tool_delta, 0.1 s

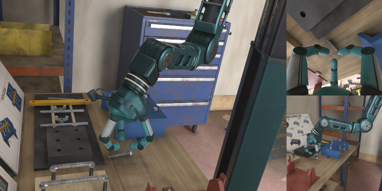R 3 410 609, 0 100 0, 71 0 70, 29, tips 0 -23 136, 19 11 136, -20 12 136. Base. Camera 442, 5 40 92, 99 -13 0

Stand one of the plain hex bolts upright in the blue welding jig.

R500500521500500500500t500500500i500500500m500500499 B500500500
